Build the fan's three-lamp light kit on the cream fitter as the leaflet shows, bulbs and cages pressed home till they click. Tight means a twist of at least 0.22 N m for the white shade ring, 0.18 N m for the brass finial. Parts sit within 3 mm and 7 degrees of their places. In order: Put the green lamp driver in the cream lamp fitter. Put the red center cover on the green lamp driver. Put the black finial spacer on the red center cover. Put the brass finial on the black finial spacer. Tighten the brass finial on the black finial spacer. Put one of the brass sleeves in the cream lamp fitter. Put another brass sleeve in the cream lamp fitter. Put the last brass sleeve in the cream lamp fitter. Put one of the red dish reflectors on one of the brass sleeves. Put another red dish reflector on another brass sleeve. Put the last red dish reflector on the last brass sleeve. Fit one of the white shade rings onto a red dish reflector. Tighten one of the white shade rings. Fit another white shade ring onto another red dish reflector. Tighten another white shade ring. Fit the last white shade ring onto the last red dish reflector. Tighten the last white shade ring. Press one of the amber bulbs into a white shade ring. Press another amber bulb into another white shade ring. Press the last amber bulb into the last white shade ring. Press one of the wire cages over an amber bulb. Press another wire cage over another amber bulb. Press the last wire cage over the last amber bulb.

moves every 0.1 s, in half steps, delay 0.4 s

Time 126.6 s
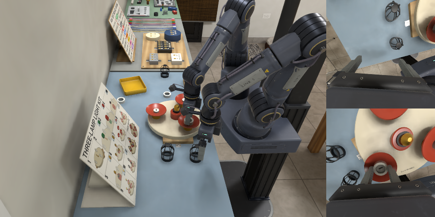C537 R533690477500600500539500592041e576572506 L542674420500600500534500594110e601563419

R503500501500610500500
R503500501500614500500
R503500501500612500500
R503500501500602500500
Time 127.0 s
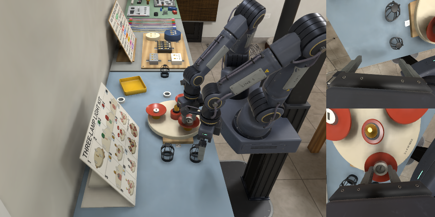C537 R533690477500600500594500534041e584575498 L542674420500600500534500594110e601563419

R503500501500592500500e530530470
R503500501500574500500
R503500501500558500500
R503500501500536500500
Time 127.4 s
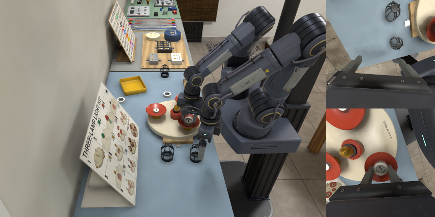C537 R534690477500600500589500455041e592581491 L542674420500600500534500594110e601563419

hold
hold
R503500501500506500513 L503498501500500500464
hold
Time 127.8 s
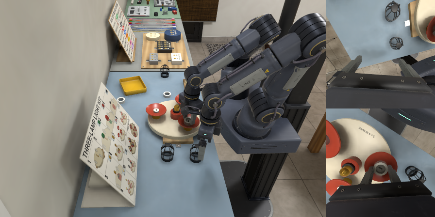C537 R534690477500600500555500417041e596586486 L542674420500600500534500594110e601563419

hold
hold
hold
R502498503500504500500
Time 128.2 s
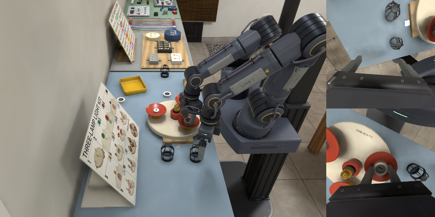C537 R533690477500600501551501414041e597586485 L542674420500600500534500594110e601563419

hold
hold
R502496503 L502500506
R502478503 L499512520
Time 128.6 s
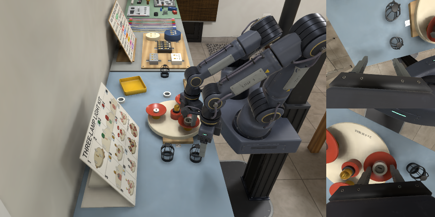C537 R534690477500600501549501413055e597586485 L542674419500600500534500594074e601563419

R500454507500496500500 L497526538
R494438523500484500500 L495538557
R487432548500470500500 L493546568
R480452577500462500500 L493544565
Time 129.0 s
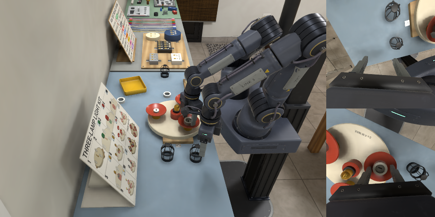C537 R534689477500600500549500413055e597586485 L542674420500600500534500594074e601563419

R473478596500458500500e463458549 L495536557
R471502604500458500500e448466545 L496526541
R471512604500460500500e442472547 L498516526
R471516607500460500500 L500508514500498500500
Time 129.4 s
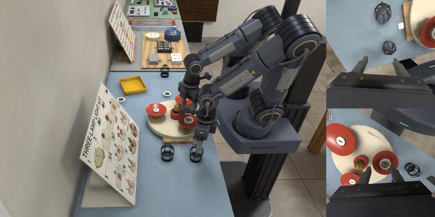C537 R532679481500600500558500418055e599579492 L541681430500600500534500594074e591564418

R472518601500460500500
R471518604500460500500
R471520604501458502500
R470520605501458502500
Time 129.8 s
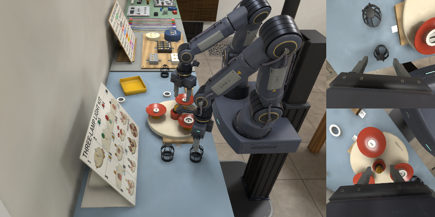C537 R525678505500600500581500442055e589571503 L540688439500600500534500594074e581565420

R472520601501460502500
R472526601500460500500
R473534596500460500500
R476548586501460502500
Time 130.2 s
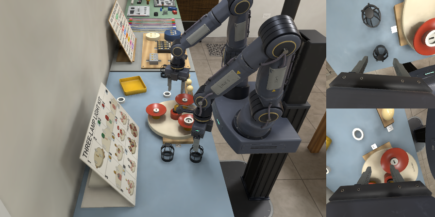C537 R519682526500600499595500469055e575567516 L540688439500600500533500594074e580565420

R481558571501460502500
R488560549500460500500
R493554529500460500500
R498542511501460502500
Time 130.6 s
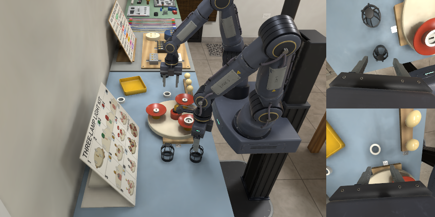C537 R513688547500600499600500497055e561567531 L540688439500600500533500594074e581565420

R501530504501456502500
R501516502501434502500
R501504502500412500500
R503498501500398500500
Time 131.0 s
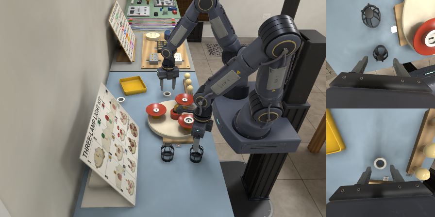C537 R511701556501600500596499526055e547573541 L540688440500600500533500594074e581565420

R502498499500394500500
R502498499500396500500
R501498502500398500500
R501498502500398500500
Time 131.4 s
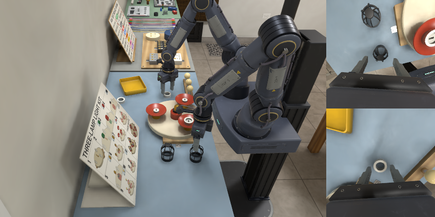C537 R511704556500600500570500571055e544575547 L540688439500600500533500594074e581565420

R501498502500402500500
R502500499500438500500
R503500501
hold
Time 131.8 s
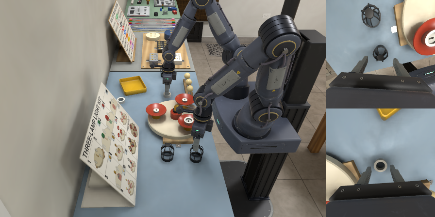C537 R511704556500600500502500600055e545575555 L540688439500600500533500594074e581565420

hold
hold
hold
R502498499
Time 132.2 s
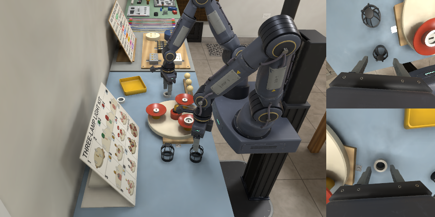C537 R511704556500600500465500594055e545575560 L540688440500600500533500594074e581565420

L502500499
R502498499
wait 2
R501514502500500500505
R501526502
R503524501
R502512499
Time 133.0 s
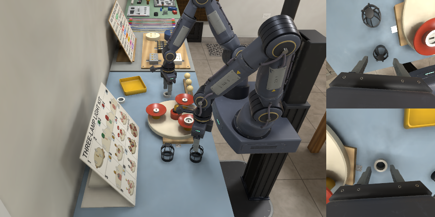C537 R511704556500600500466500594055e546575560 L540688439500600500533500594074e580565420

R502506499
hold
hold
R503498501
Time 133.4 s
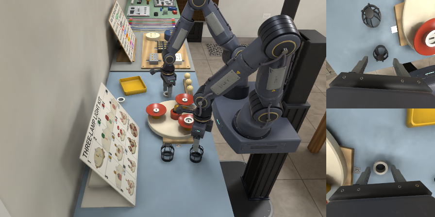C537 R511708556500600500466500594060e542577560 L540688439500600500533500594074e580565420

hold
hold
hold
R501498502498500501471
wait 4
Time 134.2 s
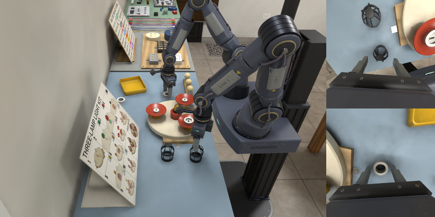C537 R511708556500600500466500594060e542578560 L540688439500600500533500594074e580565420

hold
R502486499
R502464499
R504438495500490500500
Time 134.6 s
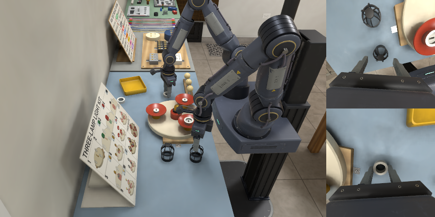C537 R511708556500600500466500594042e542578560 L540688439500600500533500594074e580565420

R511416488500476500500
R522410468500464500500
R533422446500460500500
R544442426502458499500
R553464414502460499500
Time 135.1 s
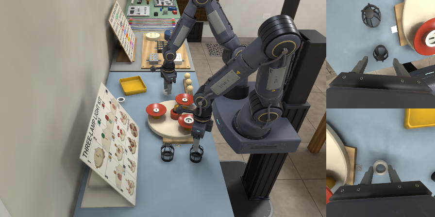C537 R511702556500600500463500593042e548574561 L540688439500600500533500594074e580565420

R555482410500460500500
R556492411498460501500
R550498420497460499500
R543504435499460498500
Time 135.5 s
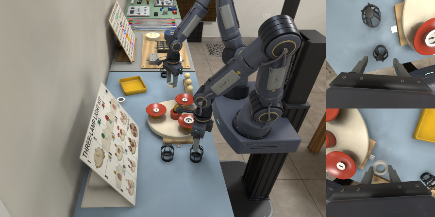C537 R517686545500600500439500579042e563566562 L540688439500600500533500594074e580565420

R530510451499460498500
R520512469500460500500
R512510485498444501500
R505506494498416501500
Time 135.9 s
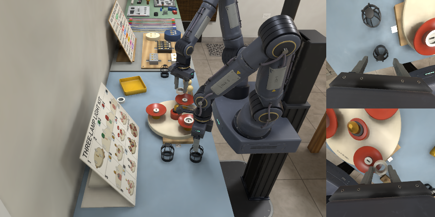C537 R528683527499600500419500559042e566564558 L540688439500600500533500594074e580565420

R502500499500396500500e487506516
R501498502500388500500
R501498502500388500500
R501500502500386500500
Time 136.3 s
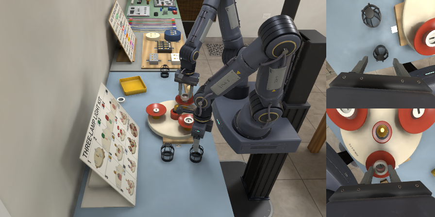C537 R532685520500600500406500535042e564564555 L540688439500600500533500594074e580565420

R501500502498384501500
R501500502498386501500
R501498502501388502500
R502498499501386502500
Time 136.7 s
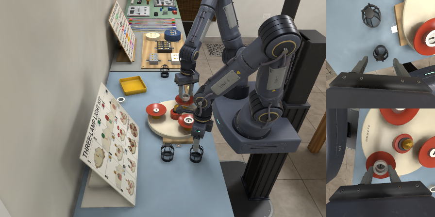C537 R532686519500600500412500453042e561566560 L540688439500600500533500594074e580565420

R503500501500386500500
R503500501500386500500
R501498502500388500500
R501498502498386501500e491512516
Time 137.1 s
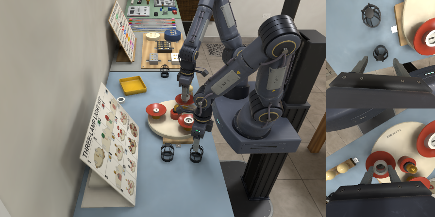C537 R532686519500600500476500403042e558568564 L540688439500600500533500594074e580565420

R500500500498408501500
R503500501500454500500
hold
hold
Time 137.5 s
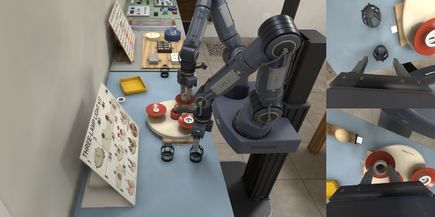C537 R532686519500600500545500411042e555571569 L540688439500600500533500594074e580565420

R502502499500500500500
R501504497
R499506498
R500508500
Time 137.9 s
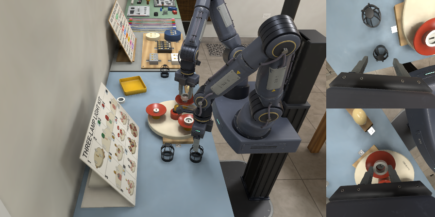C537 R532686520500600500584500445042e554572571 L540688439500600500533500594074e580565420

R503510501
R503510501
R503508501
R503506501501508502500
